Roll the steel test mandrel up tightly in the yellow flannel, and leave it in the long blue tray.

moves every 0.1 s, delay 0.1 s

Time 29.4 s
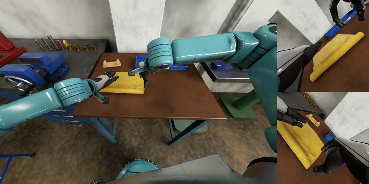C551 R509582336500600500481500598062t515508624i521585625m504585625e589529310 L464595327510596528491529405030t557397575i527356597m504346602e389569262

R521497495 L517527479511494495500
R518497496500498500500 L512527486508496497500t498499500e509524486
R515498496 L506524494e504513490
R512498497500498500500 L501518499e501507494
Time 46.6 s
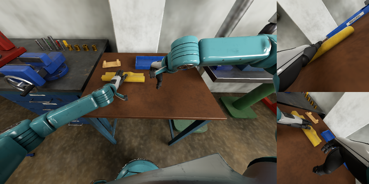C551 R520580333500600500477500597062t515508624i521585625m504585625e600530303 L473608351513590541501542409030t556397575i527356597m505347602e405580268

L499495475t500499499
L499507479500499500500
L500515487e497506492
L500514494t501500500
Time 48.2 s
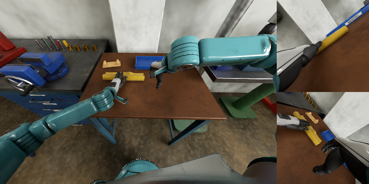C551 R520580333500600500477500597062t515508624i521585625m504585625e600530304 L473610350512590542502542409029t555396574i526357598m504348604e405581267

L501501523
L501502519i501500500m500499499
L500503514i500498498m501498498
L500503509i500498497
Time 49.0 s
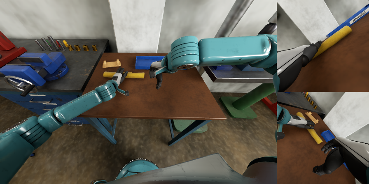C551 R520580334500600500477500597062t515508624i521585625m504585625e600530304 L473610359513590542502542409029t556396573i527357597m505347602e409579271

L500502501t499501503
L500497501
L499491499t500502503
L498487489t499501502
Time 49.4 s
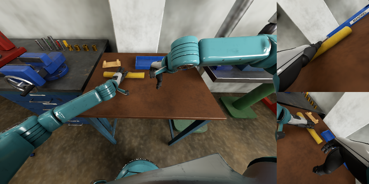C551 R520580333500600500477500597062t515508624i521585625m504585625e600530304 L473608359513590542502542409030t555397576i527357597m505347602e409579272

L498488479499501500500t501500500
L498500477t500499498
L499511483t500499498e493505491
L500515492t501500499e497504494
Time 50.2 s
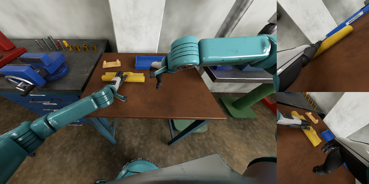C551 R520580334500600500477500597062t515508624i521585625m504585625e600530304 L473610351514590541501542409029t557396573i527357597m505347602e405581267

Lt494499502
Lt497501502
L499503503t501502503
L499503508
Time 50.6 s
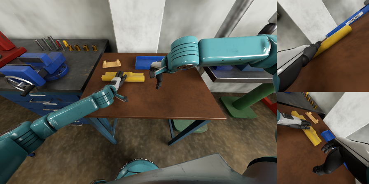C551 R520580334500600500477500597062t515508624i521585625m504585625e600530304 L473610351514590542501542409028t554395573i527357597m505347602e405581268

L500502515t502503503
L501503522
L501503528t501502503
L501503531
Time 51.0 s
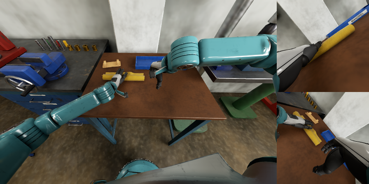C551 R520580334500600500477500597062t515508624i521585625m504585625e600530304 L473610359514590541501542409029t555396574i527357597m505347602e409579271

L502503533
L502503533
L502504533500500501500
L501504533t499500501
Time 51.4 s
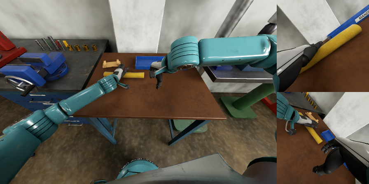C551 R520580334500600500477500597062t515508624i521585625m504585625e600530304 L474610371514590541501541409030t557397576i527357597m505347602e414577276

L501504531t499500500
L501505527
L501504521t499499499
L501503514
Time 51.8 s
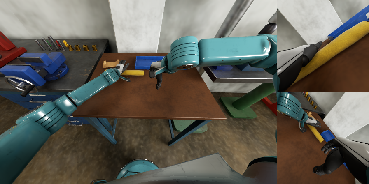C551 R520580334500600500477500597062t515508624i521585625m504585625e600530304 L474610383514590541501541409030t555397576i527357597m505347602e425572282

L501503508t500499499
L500503504t500500499
Lt501500499
hold
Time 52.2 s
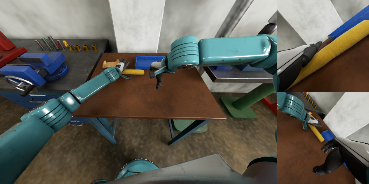C551 R520580334500600500477500597062t515508624i521585625m504585625e600530304 L474610385513590541501541409029t555396575i527357597m505347602e427571283

Lt501500499
R500500501 L500502501
R500500508 L500500502
R501500515 L500496503
R501501520 L501490503
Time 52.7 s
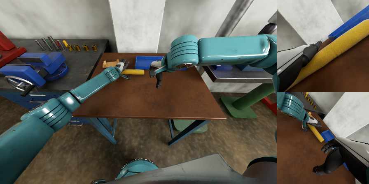C551 R521580336500600500477500597062t515508624i521585625m504585625e600530304 L474609386513590541501541409029t556396574i527357597m505347602e427570283

R502500522 L501485503
R501500519 L501485501t500500501
R501500514 L500488500
R500500507 L500492500
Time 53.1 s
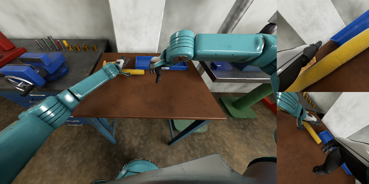C551 R521580344500600500477500597063t515508624i521585625m504585625e599531304 L475604386513590541501541409029t556396574i527357597m505347602e426569284

hold
Lt501500500
hold
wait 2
R493501505500501500500e490495505 L491495500t498499500
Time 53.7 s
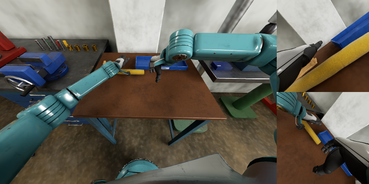C551 R521580345500600500477500597063t515508624i521585625m504585625e599531304 L475603386513590541501542409030t557397574i527357597m505347602e426568284

R485501510500502500500e481495510 L482488500
R476501515500504500500 L472482496499501501500
R472502518500505500500 L468481489499503501500t501500500
R468502521500506500500 L467482477498505502500e455489486
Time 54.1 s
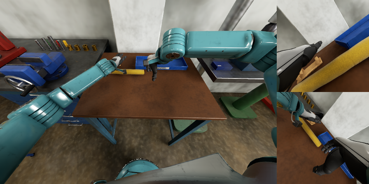C551 R516580348500600500480500598063t515508624i521585625m504585625e593529308 L468599386513590541500541409029t556396574i527357597m505347602e420566284

R464502523500507500500 L468486467496507503500
R463502523500507500500 L470488461496508504500t499500500
R463502524501506500500 L472488460496508504500t498499500
R463502524501506500500 L472488460495509504500
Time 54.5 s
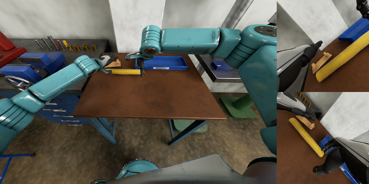C551 R502581358500600499489501599063t515508624i521585625m504585625e576530314 L455592374512592537491538408030t558397574i527357597m505347602e401562276

R463502524501507500500 L472488460495509504500t499500500
R464502523501507500500 L471489459495508504500
R466502523501506500500e451502497 L472489460496508504500e468481469
R470504520501505500500e454503495 L475489464496508504500t500499500
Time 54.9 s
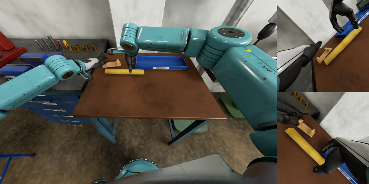C551 R485582369501600499500501600063t515508624i521585625m504585625e550532316 L441587355510595529476531408030t556396574i527357597m505347602e382555261

R476507516501504501500e463505494 L478490469496507503500
R486511510 L483493476497505502500
R495511505501501500500 L488495483498503501500t497499500
R499508501 L494498492498502501500t495498500
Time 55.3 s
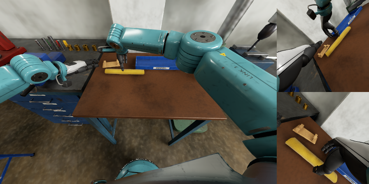C551 R476586374500600500504500600063t515508624i521585625m504585625e539534314 L433583343509596525467526409030t557397574i527357597m505347602e375550252

Lt499500500
L500500500t497499500
Lt502501500
hold
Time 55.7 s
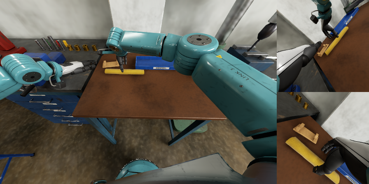C551 R476587374501600500505500600063t515508624i521585625m504585625e539535314 L432583341508597523466525409028t553395574i527357597m505347602e374549251

R500505501t500506500i500495500m500495500
R500513501
R500519501t500506500i500495500m500495500
R500520501t500505500i500495500m500495500
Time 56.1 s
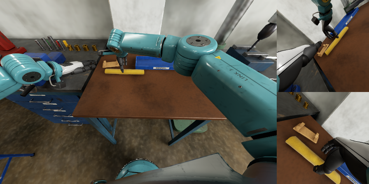C551 R476589375501600500505500600055t515512624i521582625m504582625e539536314 L432583341508597523466525409029t555396574i527357597m505347602e374549251

R500518500t500504500i500495500m500495500
R500516500t500504500i500495500m500495500
R500511500t500504500i500495500m500495500
R500505500t500504500i500495500m500495500
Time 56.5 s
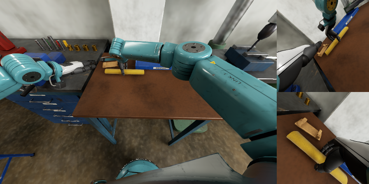C551 R476598375501600500505500600043t515517624i521575625m504575625e538541314 L432583341508597523466525409029t555396574i527357597m505347602e374549251

R500501500500501500500t500504500i500495500m500495500
Rt500504500i500495500m500495500
Rt500504500i500495500m500495500
Rt500504500i500495500m500495500
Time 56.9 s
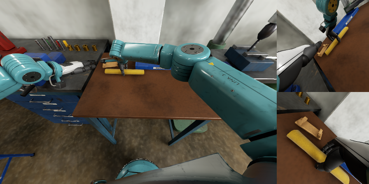C551 R476598375501600500505500600034t515521624i521570625m504569625e538541313 L432583341508597523466525409029t555396574i527357597m505347602e374549251

Rt500504500i500495500m500495500
Rt500505500i500495500m500495500
Rt500505500i500494500m500494500
Rt500506500i500494500m500494500
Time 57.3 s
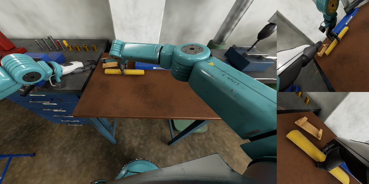C551 R476598375501600500505500600026t515524625i521565626m504565626e538541313 L432583341508597523466525409029t555396574i527357597m505347602e374549251

Rt500507499i500493499m500493499
Rt500503499i500492499m500492499
Rt501510498i500493498m500495498
Rt502522494i499486495m500492496
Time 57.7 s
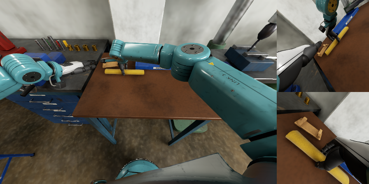C551 R476598375501600501505499600025t515522625i521562626m504562627e538541313 L432583341508597523466525409029t555396574i527357597m505347602e374549251

Rt503533490i499480492m500489495
Rt503536487i499478491m500488494
R500498499
R500493500
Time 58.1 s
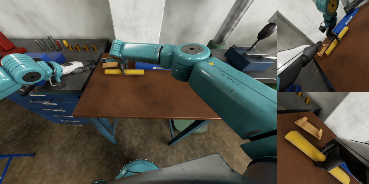C551 R476598375501600500506500600023t515524625i524561626m504563626e538541313 L432583341508597523466525409029t555396574i527357597m505347602e374549251

R500485500
R500478500
R500478500
R500481500m500487495
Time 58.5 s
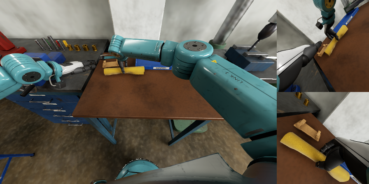C551 R476592375501600500505500600022t514524625i525560626m504563626e539538314 L432583341508597523466525409029t555396574i527357597m505347602e374549251

R500488500
R500493500
Re500496500
hold
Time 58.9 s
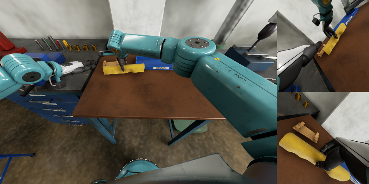C551 R476589375501600500505500600022t514524625i525560626m504562626e539537314 L432583341508597523466525409029t555396574i527357597m505347602e374549251

hold
hold
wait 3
R507490503
R517482507
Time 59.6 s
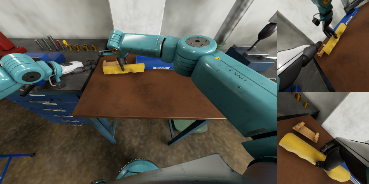C551 R477588375501600500505500600022t514524625i525560626m503562626e540535314 L432583341508597523466525409029t555396574i527357597m505347602e374549251

R530477514
R539480518
R546487521501501500500e534494505
R549493522e535496503
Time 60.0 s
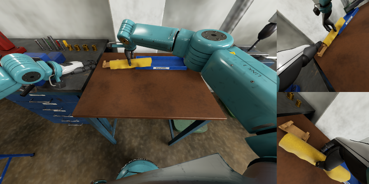C551 R492581382501600501506499600022t514524625i525560626m503562626e551532316 L432583341508597523466525409029t555396574i527357597m505347602e374549251

R550497523501502500500e533498501
R550498524502502500500e532499499
R550498524e530501498
R551497524502501500500e527501498
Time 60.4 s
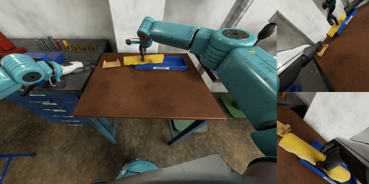C551 R510582391501600503508497600022t514524625i525560626m503562626e562532316 L432583341508597523466525409029t555396574i527357597m505347602e374549251

R551497523502502500500e524502497
R550498522e521502497
R545499521501502500500e514503498
R538502518e510504497
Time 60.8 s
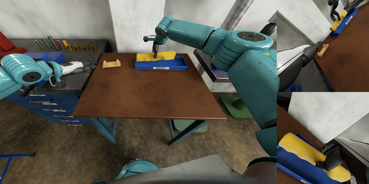C551 R533582401501600505510495599022t514524625i525560626m503562626e573534315 L432583341508597523466525409029t555396574i527357597m505347602e374549251

R524507511501501500500e506505498
R512511505e503506499
R503507501501500500500e502504500
R501501500e501501501
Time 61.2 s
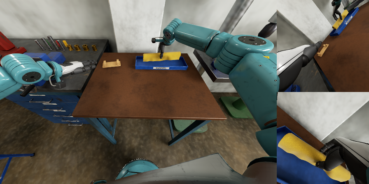C551 R540586405501600505511495599022t514524625i525560626m503562626e574536314 L432583341508597523466525409029t555396574i527357597m505347602e374549251

Re500499501
hold
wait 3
R499497498
hold
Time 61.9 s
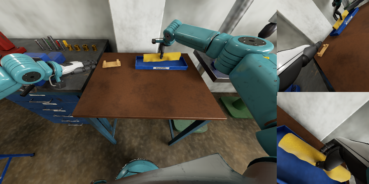C551 R540586405501600506511494599022t514524625i525560626m503562626e575536314 L432583341508597523466525409029t555396574i527357597m505347602e374549251

R500497499
hold
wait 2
R500506498
R500514497
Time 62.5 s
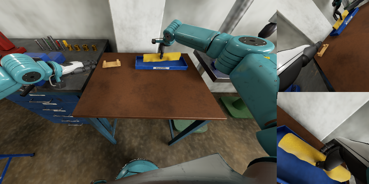C551 R540586405501600506511494599022t514524625i525560626m503562626e575537314 L432583341508597523466525409029t555396574i527357597m505347602e374549251

R500518493
R499514491
R499512490
R500509491
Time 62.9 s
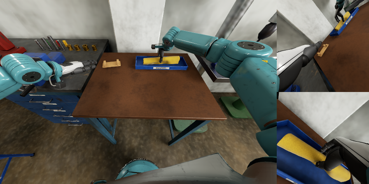C551 R540594402501600506511494599022t514524625i525560626m503562626e578540313 L432583341508597523466525409029t555396574i527357597m505347602e374549251

R500506493
R500504495
hold
R500501499t505535488
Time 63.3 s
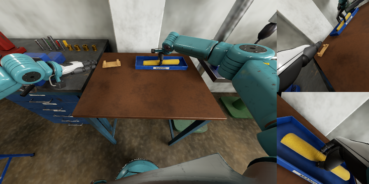C551 R540596400501600506511494599022t514525625i525560626m503563626e580541313 L432583341508597523466525409029t555396574i527357597m505347602e374549251

hold
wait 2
R500500500
R500501500t504530490i495484493m501490495
R500500500t502513496i496497498m501501498
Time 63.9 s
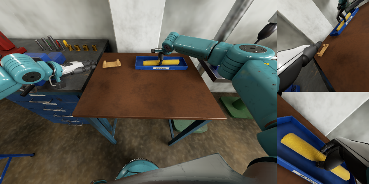C551 R540596400501600506511494599022t514525625i524560626m504563626e580541313 L432583341508597523466525409029t555396574i527357597m505347602e374549251

R500496500t502498499i499511500m501510499
R501486500t502493500i499514500m500512500
R500474499t502492500i499513499m500511499e504485499 L500500500
R500465493e508480498
